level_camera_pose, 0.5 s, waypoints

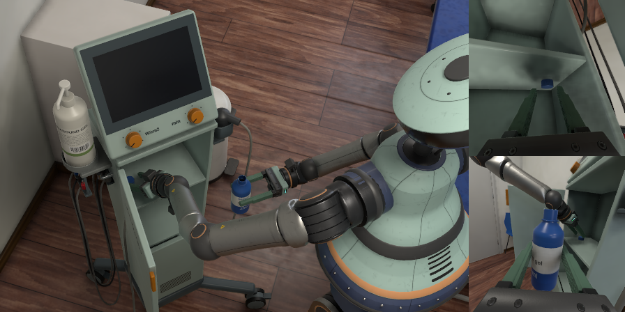R 97 1563 1044, -92 3 -39, -39 0 92, 53. L -209 1598 1104, -58 63 52, -66 1 -75, 42. Camera 2414, 4 80 60, 100 -5 0
R524891511408503461461500592053 L448899526442563552434501425042

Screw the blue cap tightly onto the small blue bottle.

R524890511408503461461501592048 L443904530442563552434501425042
